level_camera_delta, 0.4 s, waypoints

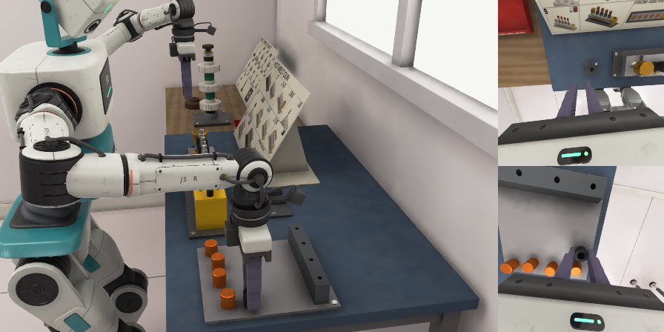R 1 604 720, 1 100 -1, 16 -1 -99, 31. L -197 448 1488, 0 100 0, 24 0 -97, 21. Base. Camera 627, 0 43 90, 100 1 0

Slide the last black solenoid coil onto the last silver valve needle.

R490460540500500500469 L501499500501500500500 B500500500
